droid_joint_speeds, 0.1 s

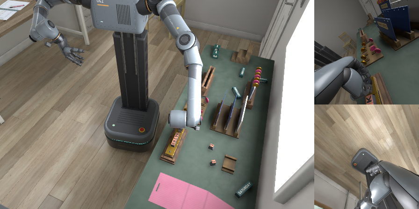R joints -35 65 13 134 -87 87 -64, 249 -181 215, -9 91 -39, -20 -40 -89, 96, tips 17 -13 122, 29 106 123, 6 107 125, -18 107 121. L joints 62 53 -95 38 -73 96 -9, 502 421 56, 0 -1 -100, 100 -4 0, 17, tips 16 -29 123, 25 -62 124, 6 -63 124, -14 -43 56. Torso joints 719. Base. Camera 1222 420 1009, -66 -11 -74, -19 98 2

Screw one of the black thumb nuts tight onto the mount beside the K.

[0.00, 0.00, 0.00, 0.00, 0.00, 0.00, 0.00, 0.00, 0.000, 0.000, 0.000, 0.000, 0.000, 0.000, 0.000, 0.000, 0.000, 0.000, 0.000, 0.000, 0.32, 0.33, -0.32, 1.14, -0.91, -0.48, -0.92, 0.98, 0.000, 0.000, 0.000, 0.000, 0.000, 0.000, 0.000, 0.000, 0.000, 0.000, 0.000, 0.000, 0.000, 0.000, 0.000, 0.00]
